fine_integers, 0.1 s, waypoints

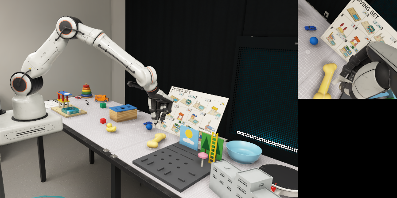R 577 -410 153, 1 -1 -100, 99 17 1, 7, tips 21 53 176, 33 80 178, 9 82 177, -14 60 80, -31 59 72. Base. Camera -312 -1273 587, 67 70 -25, 73 -68 3
57714,-40953,15271,20146,23933,43,717,2105,5256,17627,3344,8015,17823,869,8192,17738,-1409,6039,7961,-3109,5934,7242,0,0,0

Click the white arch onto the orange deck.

56593,-30475,16238,18420,25472,179,0,2415,7676,16773,3094,6738,17368,805,7121,17269,-1427,6072,7916,-3024,5872,7292,29,-43,2
